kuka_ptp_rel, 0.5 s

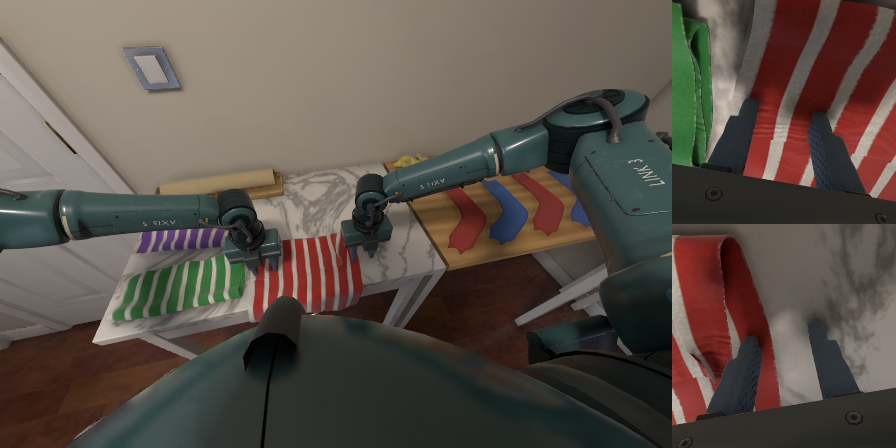R joints 94 34 -122 106 -94 61 -109, 416 -149 855, -1 0 -100, 0 -100 0, 37. L joints 87 29 -112 101 -98 67 -106, 425 102 855, 1 -1 -100, 0 -100 1, 40. Torso joints 428. Base. Head -11 49. Camera 106 -16 1353, 65 -13 -75, -20 -98 0

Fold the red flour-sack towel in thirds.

R: PTP_REL {A1 0.12, A2 1.05, A3 -0.15, A4 0.21, A5 -0.07, A6 -0.01, A7 -0.84}
L: GRIP(39.7)
